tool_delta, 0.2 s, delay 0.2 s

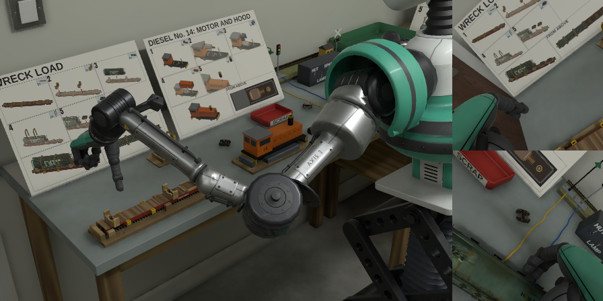R 380 757 1599, 10 99 -6, -77 12 63, 70, tips 15 4 125, 24 89 126, 6 89 125, -10 40 66, -21 39 60. L -269 633 1021, -1 100 1, 65 1 -76, 96, tips 15 12 123, 23 -105 124, 6 -106 125, -10 -40 66, -21 -39 59. Base. Camera 786, -1 50 87, 100 2 0

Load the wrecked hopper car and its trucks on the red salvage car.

R500500500500500500490t500505500i500496500m500494500r499500500l499500500 L535497492506504510477t500482502i500513501m500514500r500500499l500500500
